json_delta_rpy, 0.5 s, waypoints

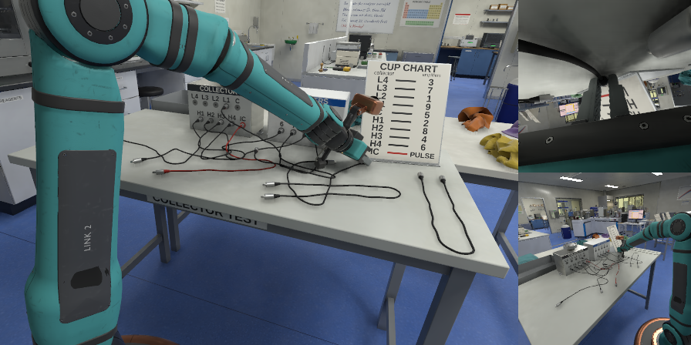R 716 -439 16, 59 -56 -58, 68 73 0, 12. Camera -182 -386 364, 86 26 -43, 30 -95 3

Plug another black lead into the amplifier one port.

{"arm": {"position": {"x": 4.4, "y": 52.9, "z": 59.4}, "rotation": {"roll": 0.1, "pitch": 0.2, "yaw": 7.4}, "grip": 0.00}}
